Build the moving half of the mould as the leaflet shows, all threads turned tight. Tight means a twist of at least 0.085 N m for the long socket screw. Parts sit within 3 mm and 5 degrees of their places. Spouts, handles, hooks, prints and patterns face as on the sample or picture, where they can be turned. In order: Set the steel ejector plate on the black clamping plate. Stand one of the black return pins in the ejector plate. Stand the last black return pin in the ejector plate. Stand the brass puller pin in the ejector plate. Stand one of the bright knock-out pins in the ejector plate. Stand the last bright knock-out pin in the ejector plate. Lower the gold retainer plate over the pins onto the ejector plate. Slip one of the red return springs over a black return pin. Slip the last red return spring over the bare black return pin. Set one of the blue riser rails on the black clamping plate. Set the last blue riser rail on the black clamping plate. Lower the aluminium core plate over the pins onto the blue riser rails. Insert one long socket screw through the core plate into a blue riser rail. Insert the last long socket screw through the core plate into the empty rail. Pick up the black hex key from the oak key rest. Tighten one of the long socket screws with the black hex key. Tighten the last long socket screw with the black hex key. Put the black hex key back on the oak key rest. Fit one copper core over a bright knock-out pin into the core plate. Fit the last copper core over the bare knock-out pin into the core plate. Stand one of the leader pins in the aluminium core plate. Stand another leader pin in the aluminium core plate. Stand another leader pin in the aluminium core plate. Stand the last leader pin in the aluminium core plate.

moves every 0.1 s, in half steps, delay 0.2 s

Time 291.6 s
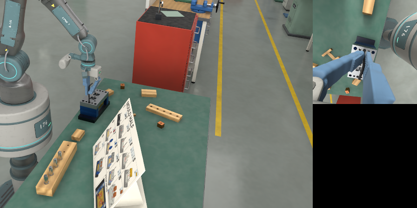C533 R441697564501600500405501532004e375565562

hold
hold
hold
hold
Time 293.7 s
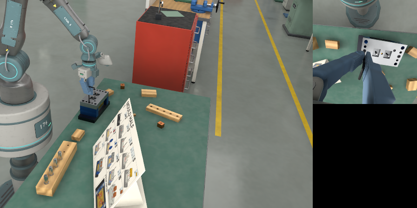C533 R442698565500600498541502591004e376565562

R497500500501500499500
R497500500501508499500
R497502500501542499500
R499502499500582500500
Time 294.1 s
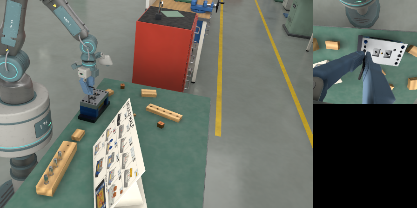C533 R442698565501600498543501590004e375565562

R499502499500604500500
R499502499500606500500
R497502500499582499500
R497502500499556499500
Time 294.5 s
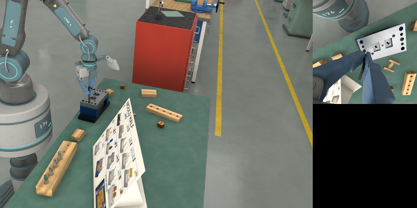C533 R442698565500600499588501548004e376565562

R497502500500540500500
R496502499501538499500
R497502500500536500500
R497502500500540500500
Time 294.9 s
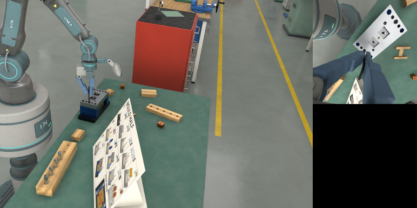C533 R442698565500600499599501516004e376565562

R497502500500564500500
R497502500500592500500
R497502500500608500500
R497502500500610500500
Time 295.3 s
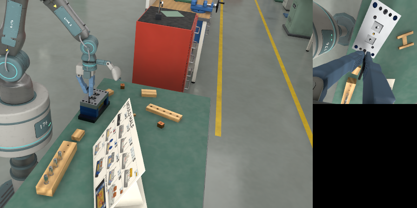C533 R442698564500600499596500472004e376565562

R497502500500610500500
R496500501500602500500
R496494501500562500500
R497488503500514500500
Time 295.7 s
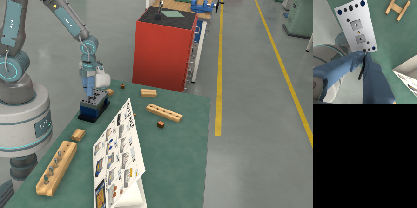C533 R442698564499600500552500414004e377565562

R497488503500478500500
R496492501503464500500
R497498500501460499500
R499498499500460500500
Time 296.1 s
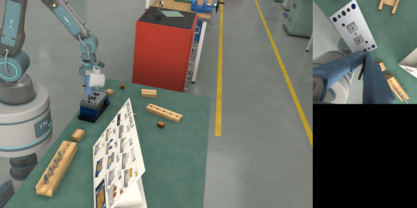C533 R442696565499600500555500417004e375565562

R499498499500462500500
R497498500500456500500
R499498501500430500500
R499498501500400500500
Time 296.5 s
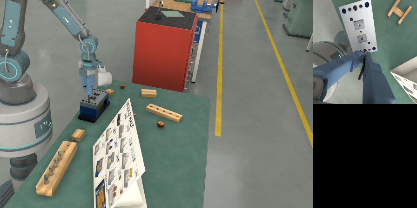C533 R442696564499600500576500436004e375565562

R500498500501384501500
R497498500501382501500
R497496500500382500500
R496496501500382500500
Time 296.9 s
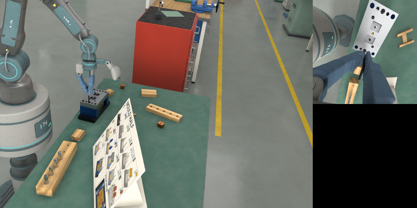C533 R442696565499600499600501505004e375565562

R499498501501382501500
R497498500501380501500
R497498500501380501500
R494498500501380501500
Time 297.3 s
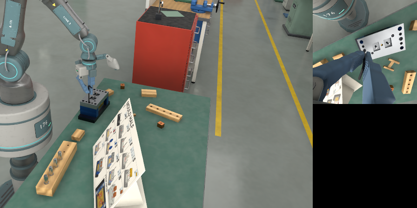C533 R442696565500600498564501577004e375565562

R496498499501382501500
R497498497501382501500
R496498499500380500500
R497498500500380500500
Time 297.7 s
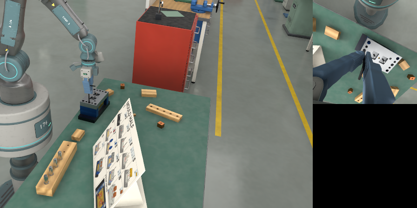C533 R441696565501600499486501599004e374565562

R497498500500380500500
R499498499499380501500
R499498499499380501500
R499498499499388501500
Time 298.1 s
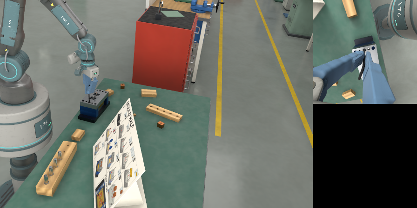C533 R441696565502600500417502555004e374565562

R497500497500428500500
R499504499500470500500
R497506500
R499506501
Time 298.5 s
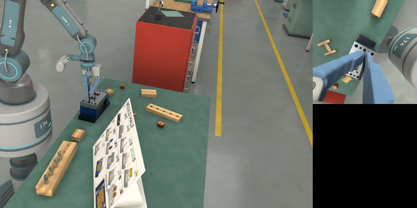C533 R441697564502600500400502505004e374565562

R499506501
hold
hold
R499502501501542499500
R499502501501586499500
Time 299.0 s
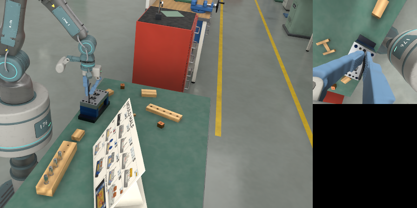C533 R441698564501600499400501505004e375565562

R499502501501610499500
R499502501501608499500
R499502501500584497500
R499502501499558499500
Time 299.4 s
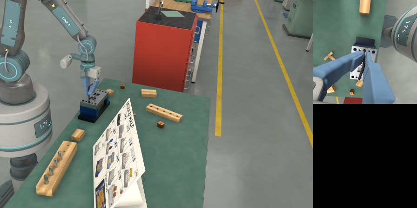C533 R441698564501600499418501557004e375565562

R499502501500540500500
R497502500501538499500
R497502500501538499500
R497502500500544497500
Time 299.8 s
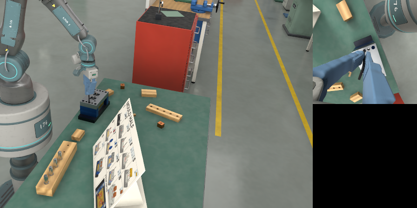C533 R441698565501600498446502584004e375565562

R500502500500566500500
R500502500500592500500
R500502500500608500500
R497502500500608497500
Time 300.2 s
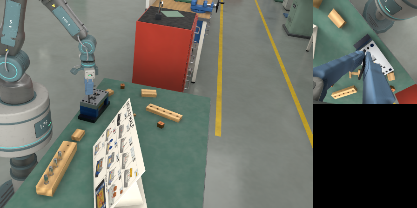C533 R441698565501600499482502598004e376565562

R497502500499584496500
R497502500499558499500
R497502500500542500500
R497502500500538500500
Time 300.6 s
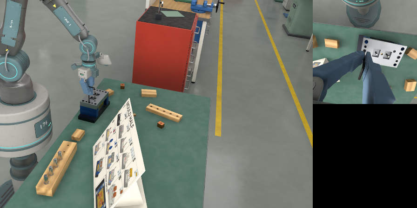C533 R442698565501600498545501589004e376565562

R497502500500538500500
R497502500500542500500
R499502499500566500500
R497502500499592499500
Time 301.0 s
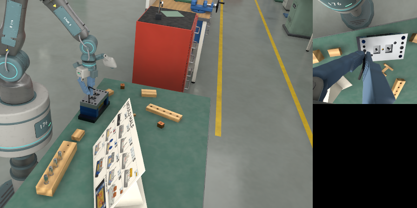C533 R442698565500600498567501574004e376565562

R497502500499610499500
R497502500499612499500
R496502499500612497500
R497502500500608500500
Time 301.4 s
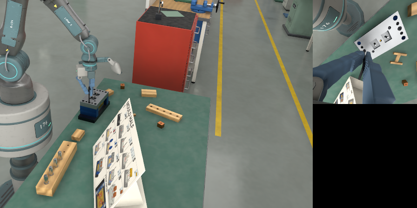C533 R442698565500600498598501521004e377565562

R497502500500584500500
R496502501500558500500
R496502501500542500500
R496502501500538500500
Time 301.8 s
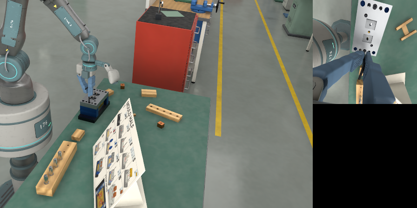C533 R442698564499600499590500457004e377565562

R496502501500538500500
R496502501500542500500
R496502501500566500500
R496500499503584500500
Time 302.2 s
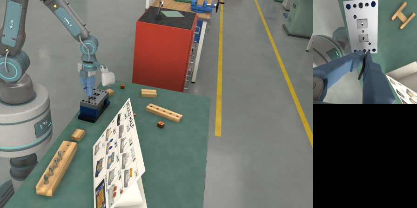C533 R442698564500600499576499435004e376565562

R496494501503558500500
R496488501501514501500
R497488503499480501500
R497492503500466500500
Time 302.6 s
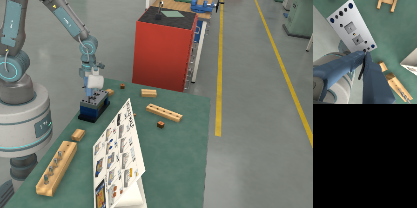C533 R442697564500600500544500410004e376565562

R499498501500460500500
R499498499500460500500
R499498499500460500500
R499498499501456499500
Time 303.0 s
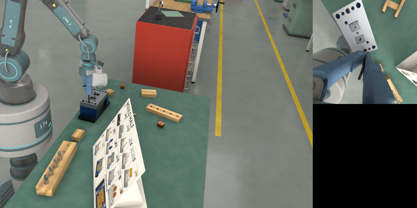C533 R442696565499600499563500423004e375565562

R499498501500430500500
R499498501500402500500
R499498501501384501500
R497498500501380501500
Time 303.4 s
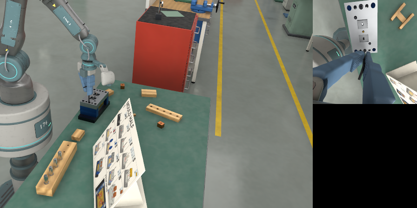C533 R442696564499600499589500455004e375565562

R497498500501380501500
R496498501500382500500
R499498501501382501500
R497498500501382501500
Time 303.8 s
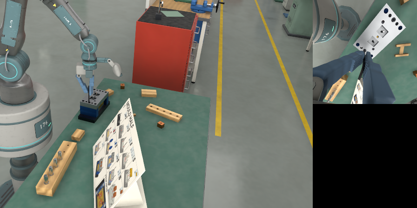C533 R442697565500600498593501535004e375565562

R497498500501380501500
R494498500501380501500
R494496500501380501500
R497498500501382501500
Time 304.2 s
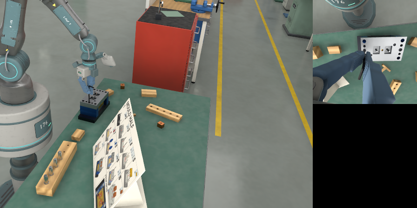C533 R442697565501600498537501593004e375565562

R497498500500380500500
R497498497500380500500
R497496497500380500500
R499498499500382503500
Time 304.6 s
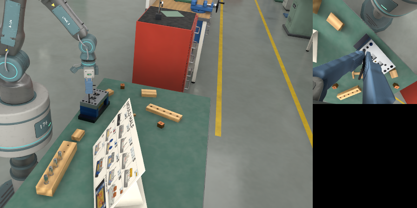C533 R441697565502600499455502589004e374565562

R499498499499380501500
R499498499500388500500
R496500499500426500500
R497504500
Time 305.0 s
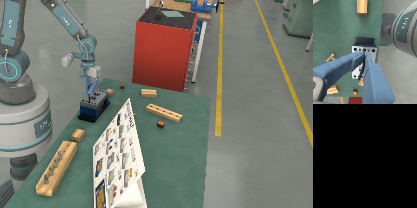C533 R441696565501600500404501527004e374565562

R499506499
R499508499500500500500
hold
R499502501
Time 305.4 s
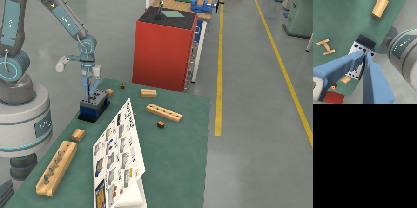C533 R441697564501600500400501505004e375565562

hold
hold
R499502501501544499500
R499502501501586499500
R497502503500610497500
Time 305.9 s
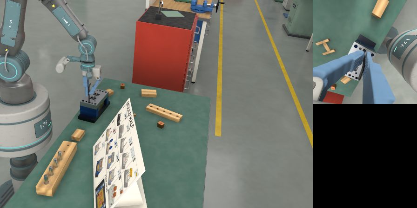C533 R441698564501600500400501506004e375565562

R500502503499612499500
R499502501501612499500
R499502501501612499500
R499502501500612497500
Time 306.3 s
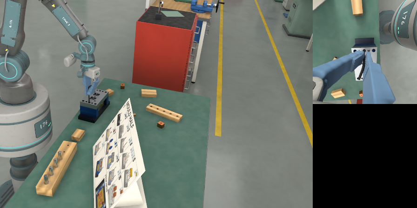C533 R441698565501600498431502572004e376565562

R499502501500608497500
R499502499501584499500
R497502500501556499500
R497502500500540500500
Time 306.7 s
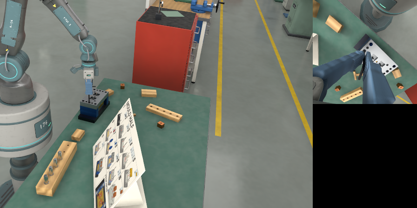C533 R441698565501600498498502600004e376565562

R497502500499538499500
R497502500500538500500
R497502500500544500500
R499502499500566500500
